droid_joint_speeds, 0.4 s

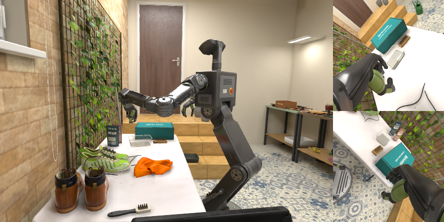R joints 67 59 -80 132 67 -59 14, 353 -130 193, -4 -7 -100, 49 87 -8, 40, tips 15 19 124, 21 74 125, 4 74 126, -13 75 121, -28 77 109. L joints -18 64 30 97 99 -84 -62, 356 460 199, 1 1 -100, -55 83 0, 17, tips 17 -24 106, 17 -70 107, 6 -44 75, -10 -40 66, -21 -39 59. Torso joints 453. Base. Camera -728 1271 467, 69 -71 -13, -72 -69 2

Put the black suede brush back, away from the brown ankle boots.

[-0.01, 0.02, 0.00, -0.05, 0.05, 0.04, -0.07, 0.58, 0.000, 0.000, 0.000, 0.000, 0.000, 0.000, 0.000, 0.000, 0.000, 0.000, 0.000, 0.000, 0.000, 0.000, 0.000, 0.05, 0.03, -0.07, 0.01, 0.00, 0.03, 0.04, 0.82, 0.000, 0.000, 0.000, 0.000, 0.000, 0.000, 0.000, 0.000, 0.000, 0.000, 0.000, 0.000, 0.000, 0.000, 0.000, 0.000, -0.190, 0.162, 0.369]
